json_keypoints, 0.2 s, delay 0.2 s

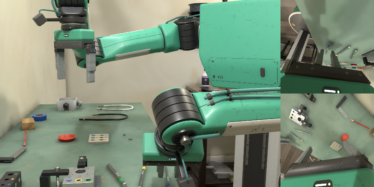R 641 -257 216, 0 0 -100, 0 -100 0, 110. L 639 43 30, -53 -41 -74, 61 -79 1, 24. Camera 1164 387 299, -77 -62 -16, -63 78 0
{"right": {"points": [641.3, -257.4, 335.8, 641.0, -192.3, 215.9, 641.0, -322.3, 215.8]}, "left": {"points": [702.8, 92.0, 119.0, 652.7, 25.0, 30.2, 625.9, 60.0, 29.8]}}

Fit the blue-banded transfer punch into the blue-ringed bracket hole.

{"right": {"points": [641.3, -257.4, 335.7, 641.2, -192.4, 215.7, 641.2, -322.4, 215.7]}, "left": {"points": [702.1, 92.4, 103.8, 652.2, 25.3, 15.0, 625.4, 60.4, 14.5]}}
